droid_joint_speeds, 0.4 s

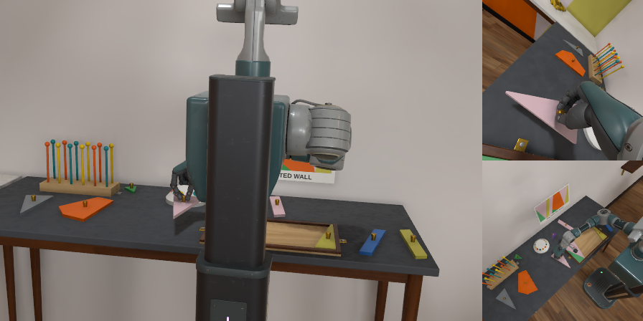R joints 71 6 -85 93 69 -56 2, 425 243 92, 1 1 -100, 11 99 1, 7, tips 14 37 126, 21 58 124, 4 58 123, -9 33 67, -20 34 61. Torso joints 662. Base. Camera -1041 -143 569, 96 14 -23, 15 -99 4

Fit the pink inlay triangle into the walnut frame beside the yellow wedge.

[-0.02, 0.72, 0.05, 0.55, 0.16, -0.01, -0.17, 1.00, 0.000, 0.000, 0.000, 0.000, 0.000, 0.000, 0.000, 0.000, 0.000, 0.000, 0.000, 0.000, 0.000, 0.000, 0.000, -0.001, 0.000, 0.000, 0.000]
